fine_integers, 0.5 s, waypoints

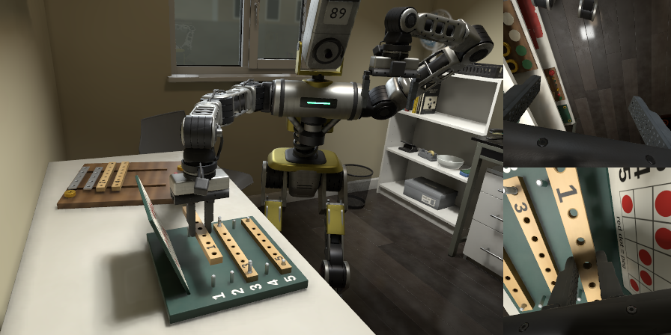R 627 -296 97, 0 0 -100, 43 -90 0, 23. L 306 153 321, 0 0 -100, 0 100 0, 110. Base. Camera 1288 -175 486, -94 -3 -35, -4 100 4
62651,-29575,9722,30621,6962,6,2279,30615,15269,32121,-16,31415,-19,11000,0,0,0

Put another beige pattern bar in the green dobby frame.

62568,-29646,6009,30628,6951,1,0,30611,15259,32125,-16,31414,-19,11000,-23,1,4
